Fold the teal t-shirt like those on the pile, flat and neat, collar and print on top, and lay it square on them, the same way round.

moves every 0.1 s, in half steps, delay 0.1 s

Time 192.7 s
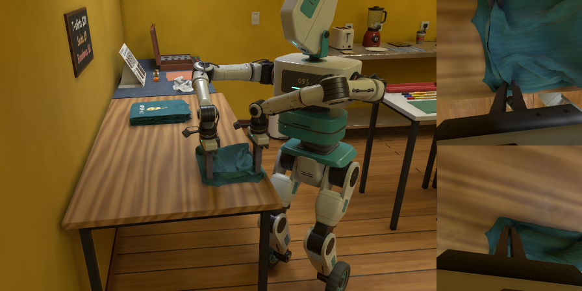C524 R488678575500600502479498598006e482590645 L537678585499600502479498598014e593582542

hold
hold
hold
hold
hold
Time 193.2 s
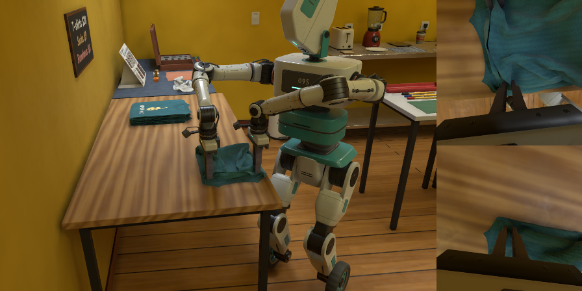C524 R488679575500600502479498598013e482591645 L537679585499600502479498598014e593582542

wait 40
R498508503500500500506 L502506504501500498506
hold
hold
hold
R501508503502500501507 L502506501500500500506
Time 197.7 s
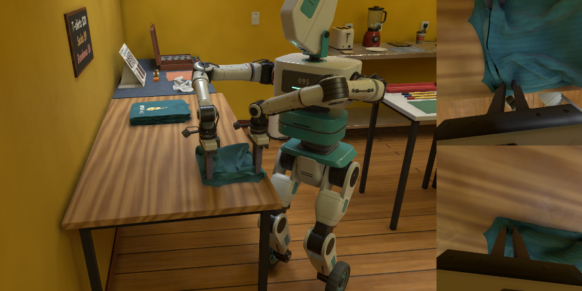C524 R488679575500600502479498598019e482591646 L537679586500600502479498598019e592582543

hold
R500508500503500499507 L500506500500500500507
hold
R500508500500500500507 L500506500501500498507
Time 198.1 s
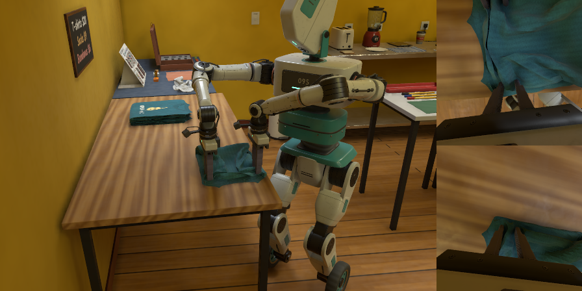C524 R488679575500600503480497598031e482591645 L537679586499600502479498598031e592582543

R499508502
R501508503500500500507 L500506500501500498507
hold
R499508502501500498507 L500506500500500500507
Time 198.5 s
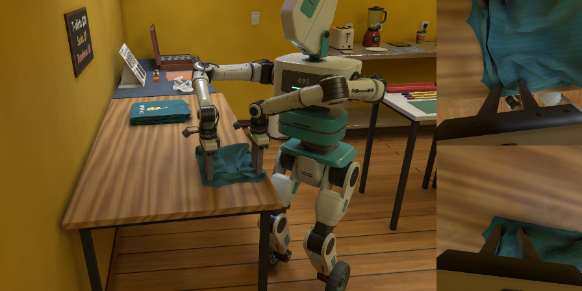C524 R488679575500600502480498598044e482591646 L537679586500600502479498598044e592582543

hold
R499508502502500501507 L500506500500500500507
hold
hold
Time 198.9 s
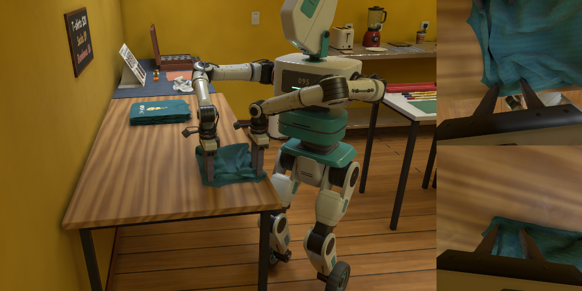C524 R488679575500600502480498598056e482591646 L537679586499600502479498598057e592582543

R499508502501500498500
hold
hold
hold
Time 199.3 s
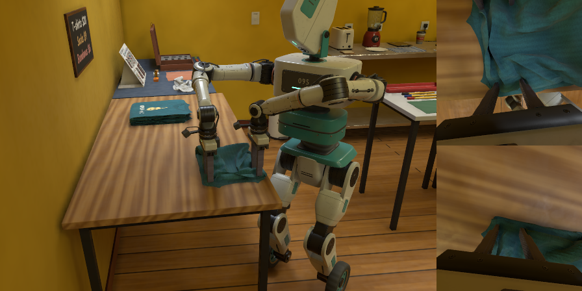C524 R488679576500600502480498598056e482591646 L537679586499600502479498598057e592582543

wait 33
R501508498500498500500 L501506498
R500508496 L500508496
R502508489 L502508489499500497500
R501508484498500499500 L502508482497500498500
R502508478 L502508475
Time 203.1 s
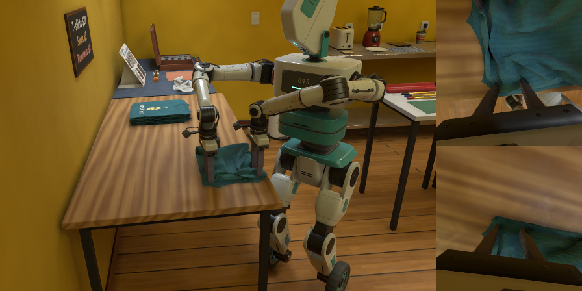C524 R488679574500600502479498598057e482591645 L537679585500600502479498598057e593582542

R503508473496502500500 L503508469496500500500
R504508472 L504508467494500498500
R501508472496500500500 L504508467
R501506472494500498500 L503508466494502498500
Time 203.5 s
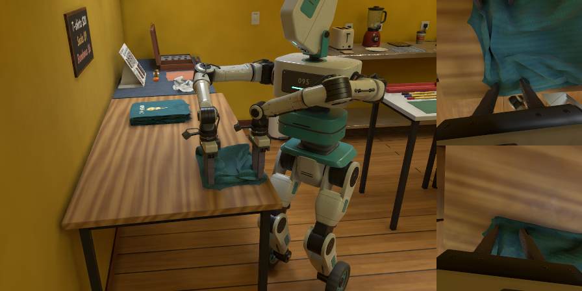C524 R489679569500600500479500598057e484592642 L537679580500600500480500598058e594582541

R502506471494502498500 L503508466492502497500
R504508472494502498500 L504508467492500497497
R503508473 L504508467492500497509
R503508476496500500500 L504508472
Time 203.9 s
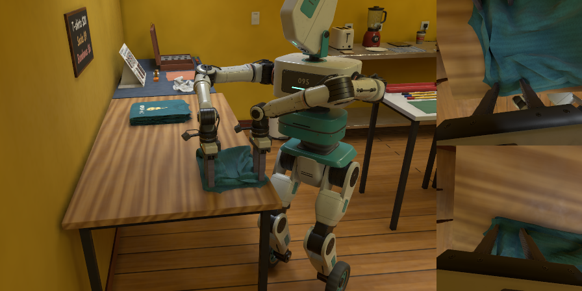C524 R489679564501600497480503598057e485592639 L538679574500600497481503598058e596581540

R502508482496500500500 L502508478
R500508488496500500500 L501508484
hold
hold
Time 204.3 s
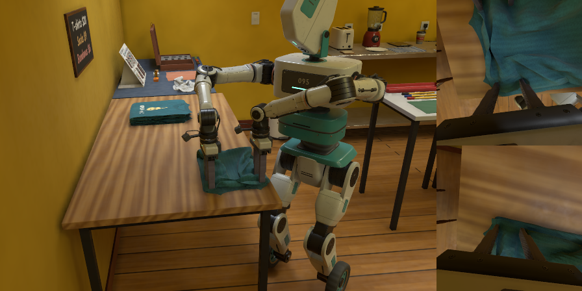C524 R490679562501600496480504598057e486593637 L538679572501600496481504598057e597581539

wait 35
R500508493496500500500 L502508489494498498500
R500508488494500498500 L501508484489498498500
R500508481494500498497 L502508478
R502508475494502498490 L502508471492500497500
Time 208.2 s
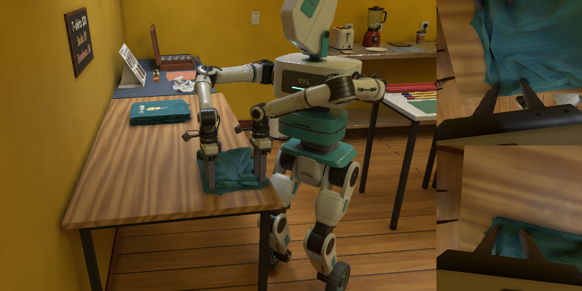C524 R490679561501600494480506598057e486593637 L538678571501600493481507598057e596581539

R502508468494502498497 L503508462492502497500
R504508464493500500500 L504508457492502497500
R503508462491500499500 L505506456492500497500
R503506462491502499509 L506504454491500496500
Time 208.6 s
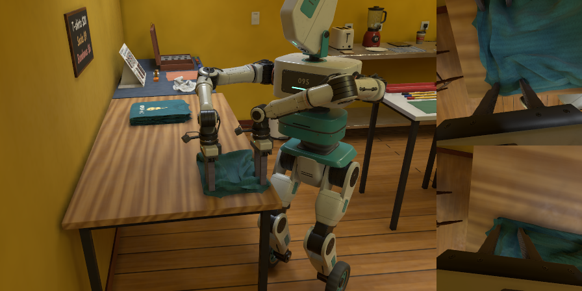C524 R490678554501600491481509598055e487594634 L539678564501600491482510598057e598580538

R502506461492502497500 L506504454489502498500
R503506459492502497500 L505504456491502499500
R503506459493502500500 L505504456492500497500
R503506462493502500500 L503504454492500497500
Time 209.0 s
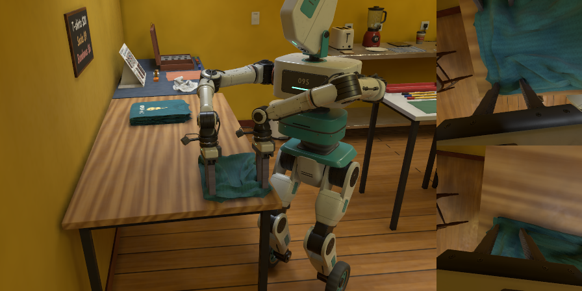C524 R491678547502599487483513598057e490596630 L540678556502599486483514597057e600579537

R503504462491502499500 L503502454492500497500
R503504462 L505502456492502497500
R504504460492500497500 L505502456491502499500
R503504459491502499500 L505502456491500499500
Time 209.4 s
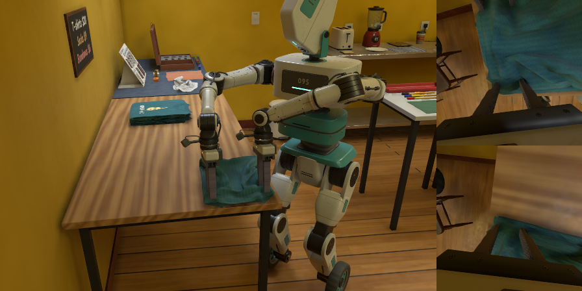C524 R491678540502599484484517597057e494597625 L540677548503598483484518597057e602579535

R502504461491502499500 L505502456492500497500
R503504462 L504502457494502498500
R504504464494502498500 L504502460494502498500
R503504466493502500500 L503500462494500498500
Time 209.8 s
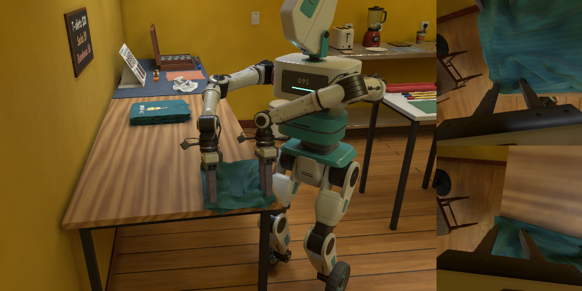C524 R492677532503598479485521597057e498599620 L541677539503598478485522596057e604579534

R501504472 L502500468494500498500
R501504477496500500500 L503502473
R503504481496500500500 L503504481496500500500
R501506487 L501504484496500500500
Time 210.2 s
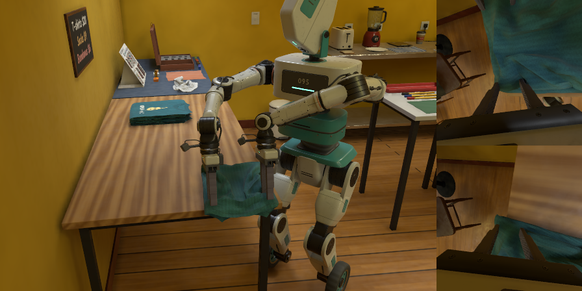C524 R492677527503597477486524596057e502600616 L542676534504597476486524596057e605579533

R501506491
hold
L500504496
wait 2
R500506496498500499500
hold
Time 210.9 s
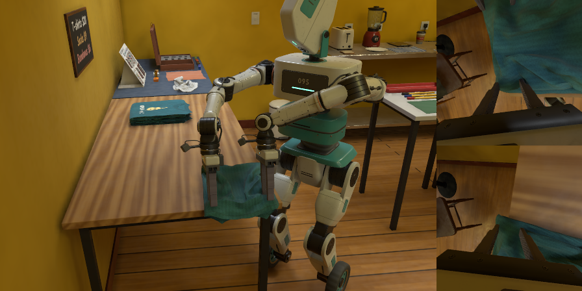C524 R492677526503597476486524596057e504601615 L542676533504597475486526596057e605579533

hold
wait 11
R501500498 L500498496
R501492498 L499490497500500500500
R500484500500500500500 L501480498503500499500
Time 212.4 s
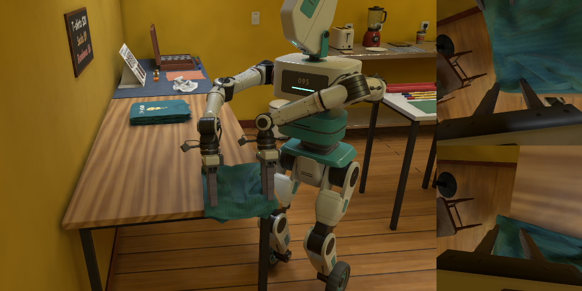C524 R493676526504597476486524596057e503600615 L542676532504597475486526596057e605579533

R500474500 L500472500
R499466502503502499500 L498468503502500501500
R498462506504502500503 L497464508504500500503
R500466512507500500500 L498464511509502501500
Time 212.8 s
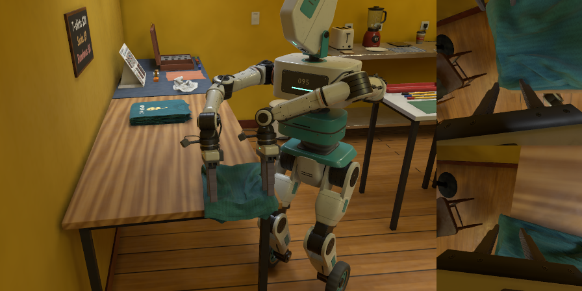C524 R492671526504597477486523596057e503598615 L542671533504597476486524596057e607576533

R496468517511500502506 L499468513513502501506
R495470526515500503500 L497472524517500504500
R494470534519502503504 L493474536519500503503
R493474548522502502500 L493474548521502501500
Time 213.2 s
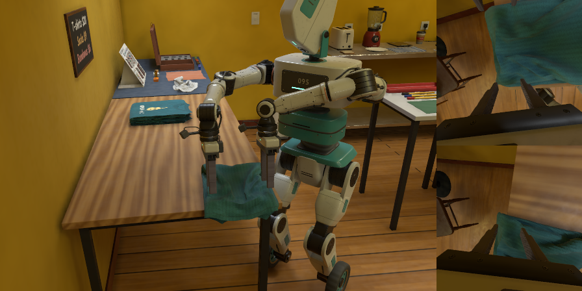C524 R492664529502599484486516598063e505593614 L541663536502599485486515598063e610574531

R490476556521500501503 L491476554521502501504
R490478560519500503500 L491478558519500503500
R490480560521502504504 L489480562519500503504
R490482560524500503500 L489484562524500503500
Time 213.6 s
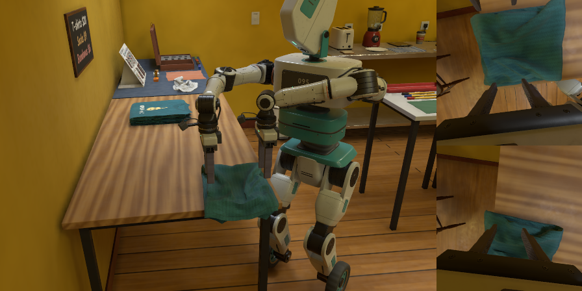C524 R490659541500600500487500599069e504589615 L539658548500600500487500599070e611574531

R490484560527498503505 L490486560527500503505
R490486560528498504500 L490486560528498504500
R490486560528498504505 L488486563527496506504
R488486563530498505500 L488488566527496506500
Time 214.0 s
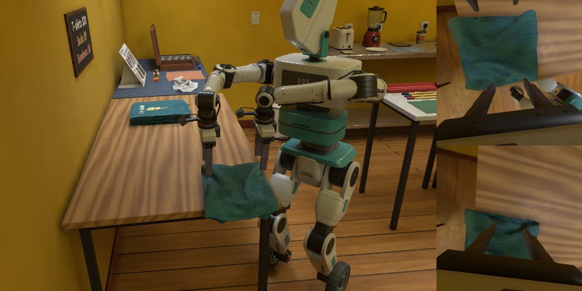C524 R488655554497598519487481597078e504587615 L537654561497598519487481597079e611577530

R488486566530496505505 L489486569530498505505
R487488568528496504500 L488488571530498505500e498520496
R485488571530498505504 L487488572530498505505
R484488573530498505500 L486490577528496504500
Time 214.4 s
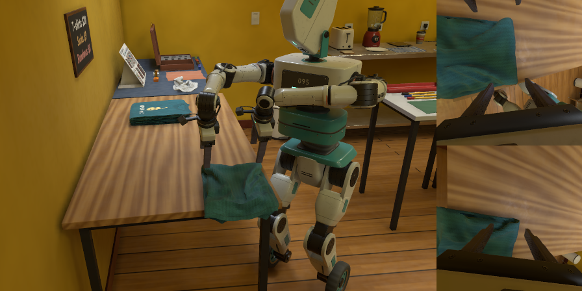C524 R485652568493592539485460591088e504586616 L534651576493591540486460590088e611582529

R486490574530498505505e490486515 L487490580528496504504
R486492577528498504500e486482517 L486492581530498505500
R485492578528498504504e486482517 L485492583529498507504
R486494574527496503500e490480512 L486494581527498506500
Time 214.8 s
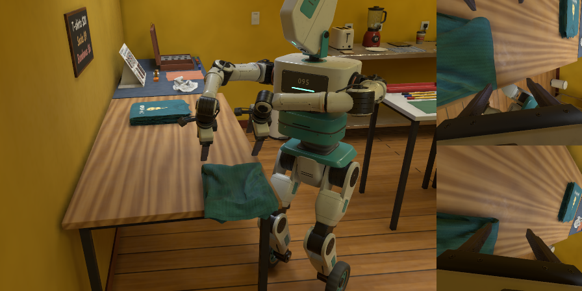C524 R482649585489581558486441579097e501584619 L531649593489580558486440579097e609589529

R486496570526498505503e493480515 L486494577526498505503
R487496561521498504500e492484512 L488496566521496504500
R489498550518498502500e495490508 L491498554517498504500
R492498538513500501500e497494505 L493498541513498501500
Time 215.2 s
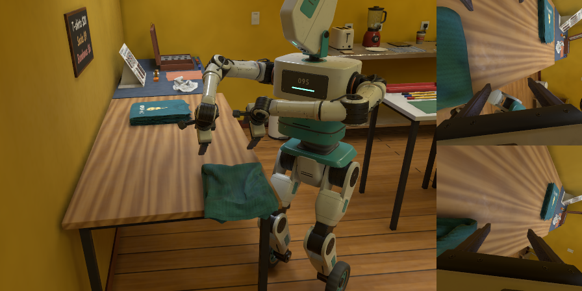C524 R479649598485569571487428568104e499579622 L528648608486569571487428568104e606596530

R494500527509500501500e497496505 L494500527509498501500
R497500515 L497500515
L500500504502500501500
L500500500
